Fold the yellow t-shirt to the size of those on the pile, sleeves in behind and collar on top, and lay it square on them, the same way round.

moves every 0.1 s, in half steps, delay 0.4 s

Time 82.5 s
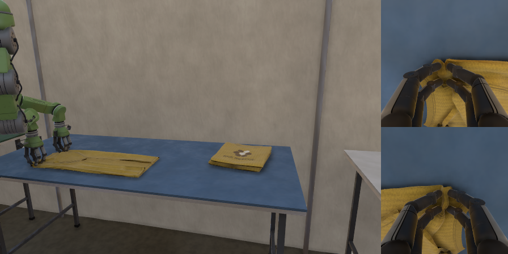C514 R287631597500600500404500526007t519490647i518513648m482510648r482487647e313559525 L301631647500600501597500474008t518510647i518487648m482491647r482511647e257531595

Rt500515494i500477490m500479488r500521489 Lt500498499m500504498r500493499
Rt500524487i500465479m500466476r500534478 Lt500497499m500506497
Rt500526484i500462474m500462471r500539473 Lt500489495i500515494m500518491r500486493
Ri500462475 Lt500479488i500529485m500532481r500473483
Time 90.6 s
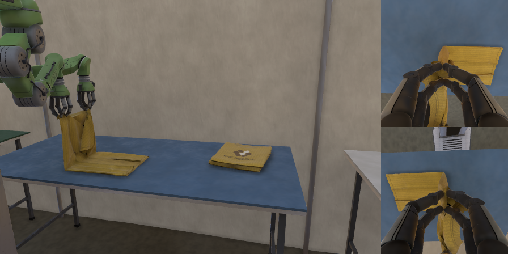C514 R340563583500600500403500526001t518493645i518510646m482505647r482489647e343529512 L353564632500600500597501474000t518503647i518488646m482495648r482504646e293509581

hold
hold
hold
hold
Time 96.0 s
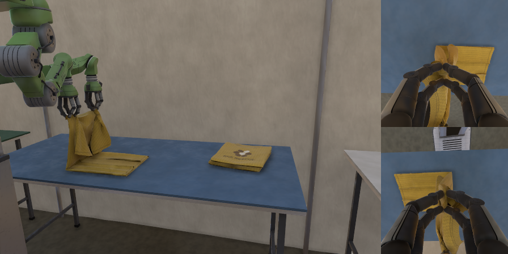C514 R349563580500600500403500526001t518493645i518510646m482505647r482489647e356529509 L363563630500600500597500475000t518503647i518488646m482495648r482504646e306509578

R484498499500496500500 L478498502500496500500 B503498490
R482498498500496500500 L474498504500496500500 B503498489
R480498500500494500500 L470498503500494500500 B504498488
R476498500500494500500 L466500503500494500500 B504498486
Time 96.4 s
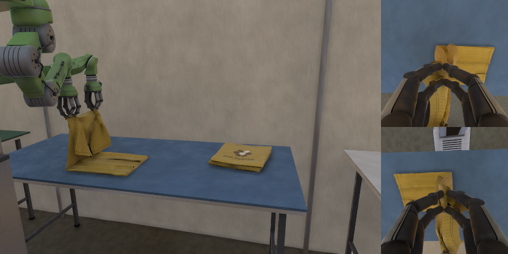C514 R349563580500600500403500526001t518493645i518510646m482505647r482489647e356529509 L362563630500600500597500475000t518503647i518488646m482495648r482504646e306509578

R474498500500494500500 L464498503500494500500 B504498484
R474500502500494500500 L459498505500494500500 B504497483
R470500501500492500500 L457498504500492502500 B505497482
R470498499500492500500 L457500504500492502500 B506497481
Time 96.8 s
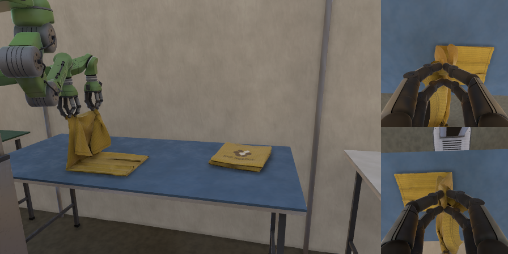C514 R349563580500600500403500526001t518493645i518510646m482505647r482489647e358528509 L362563630500600500597500475000t518503647i518488646m482495648r482504646e305511578

R470498501502492502500 L455500504500492500500 B506497479
R468500503500492502500 L451500506500492500500 B506496479
R464500501500490500500 L449498506500492502500 B506496478
R464498501500490500500 L447498506500490502500 B506496477
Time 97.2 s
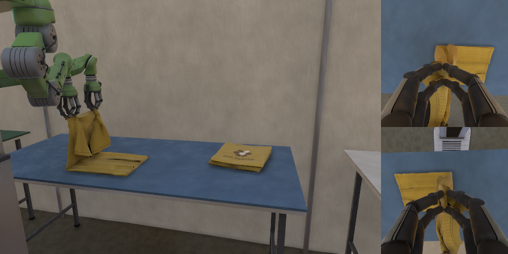C514 R349563580500600500403500526001t518493645i518510646m482505647r482489647e360528509 L362563630500600500597500475000t518503647i518488646m482495648r482504646e305513579

R464498501500490500500 L447498506500490500500 B506496476
R464498501500490500500 L445498505500490500500 B507496476
R462498501502490500500 L445500505500490502500 B507496476
R462500503500490502500 L445500507500490502500 B507496476
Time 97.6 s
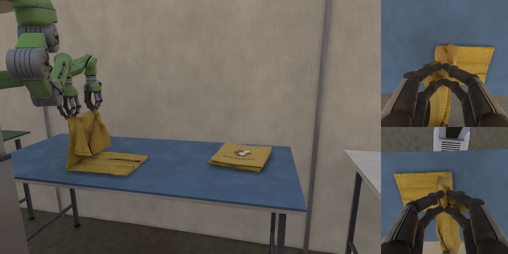C514 R349563580500600500403500525001t518493645i518510646m482505647r482489647e362529510 L362563630500600500597500475000t518503647i518488646m482495648r482504646e305515579

R462500503500490502500 L445500507500490502500 B507496475
R464498501500492500500 L445498505500490500500 B507496475
R464498501500492500500 L445498505500490500500 B507496475
R462498501502490500500 L445498505500490502500 B507496476
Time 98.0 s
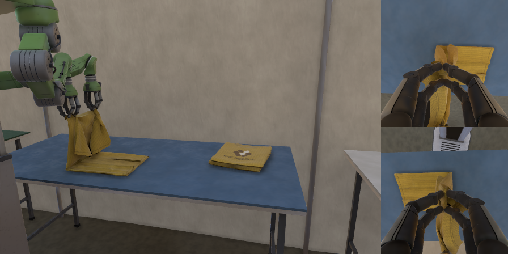C514 R349563580500600500403500525001t518493645i518510646m482505647r482489647e364529510 L362563630500600501597500475000t518503647i518488646m482495648r482504646e305517579

R464500501502490500500 L447500506500492502500 B506496477
R466498501500490502500 L450500504500492502500 B506496477
R466498501500490502500 L451500504500490502500 B506496477
R466498501500492500500 L453500506500490500500 B506496478
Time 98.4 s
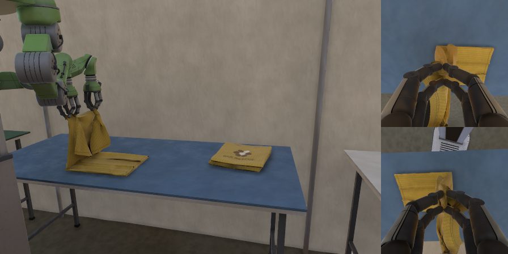C514 R349563580500600500403500526001t518493645i518510646m482505647r482489647e366528511 L362563630501600501597499475000t518503647i518488646m482495648r482504646e306518579

R468500501500492500500 L453498506500492500500 B506496479
R470498499500492500500 L455498504500492502500 B506497480
R474498500500492500500 L460498503500494502500 B505497482
R474500500500492500500 L461500505500494500500 B505497483
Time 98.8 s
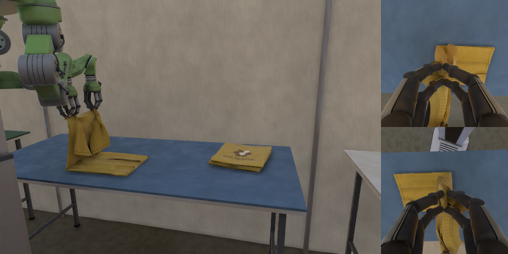C514 R349563580500600500403500525001t518493645i518510646m482505647r482489647e367529511 L362563630500600501597500475000t518503647i518488646m482495648r482504646e307519578

R474500500502494502500 L466500503500494500500 B505497484
R478498500502494502500 L468498501500494502500 B504498485
R482498500500494500500 L472498502500494502500 B503498487
R482498500 L474498502 B503498489
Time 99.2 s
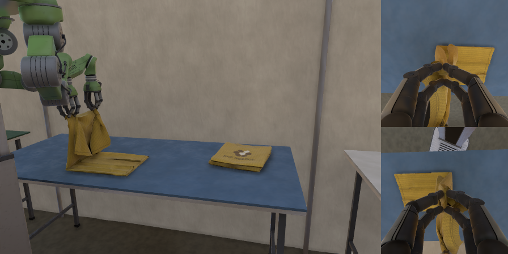C514 R349563580500600500403500525001t518493645i518510646m482505647r482489647e368528511 L362563630500600501597500475000t518503647i518488646m482495648r482504646e308521578

R482498498500496500500 L476500502500496500500 B503498490
R488500499 L482500502500496500500 B502499491
R490500499500498500500 L486500501 B502499493
R492500499500498500500 L490498499500498500500 B502499495
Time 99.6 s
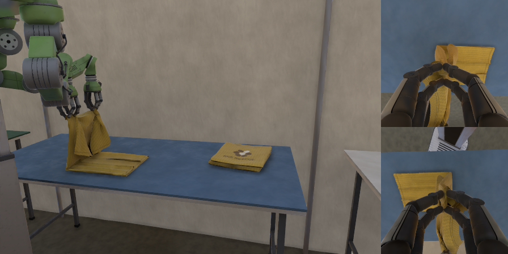C514 R349563580500600500403500525001t518493645i518510646m482505647r482489647e369529511 L362563630500600500597500475000t518503647i518488646m482495648r482504646e309523578

R494498498 L492498497
L496498498
hold
R498498498 L498498498
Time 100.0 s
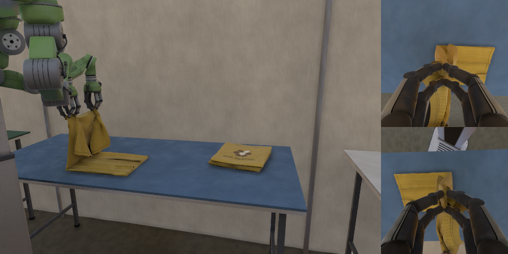C514 R349563580500600500403500526001t518493645i518510646m482505647r482489647e369529511 L362563630500600500597500475000t518503647i518488646m482495648r482504646e310524578

hold
hold
hold
hold
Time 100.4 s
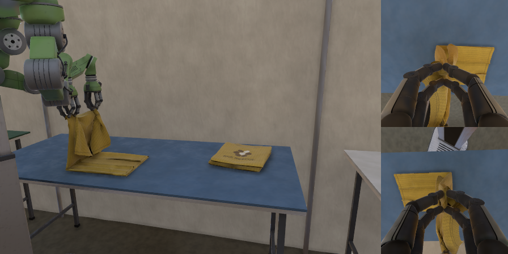C514 R349563580500600500403500526001t518493645i518510646m482505647r482489647e370529511 L362563630500600500597500475000t518503647i518488646m482495648r482504646e310524577

hold
hold
hold
hold
hold
